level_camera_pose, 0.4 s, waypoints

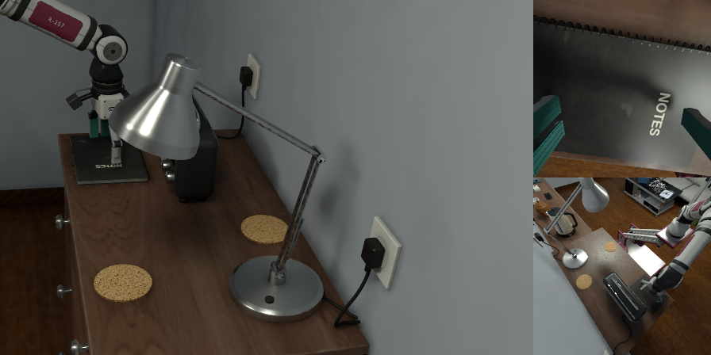R -258 777 1411, 2 100 1, 45 0 -89, 120. Camera 806, 6 49 87, 99 -13 0
R435694603502600501545500411120

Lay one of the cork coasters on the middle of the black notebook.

R445689565514599506533501406120
